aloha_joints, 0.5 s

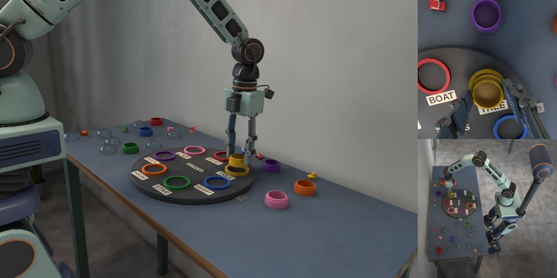R joints 27 45 1 91 0 44 -25, 523 -239 74, 0 1 -100, -1 -100 -1, 53. Torso joints 416. Base. Camera -142 -792 412, 66 67 -33, 72 -69 4
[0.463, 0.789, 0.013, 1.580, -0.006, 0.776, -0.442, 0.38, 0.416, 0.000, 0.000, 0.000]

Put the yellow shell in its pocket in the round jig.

[0.460, 0.793, 0.011, 1.586, -0.007, 0.762, -0.439, 0.31, 0.416, 0.000, 0.000, 0.000]
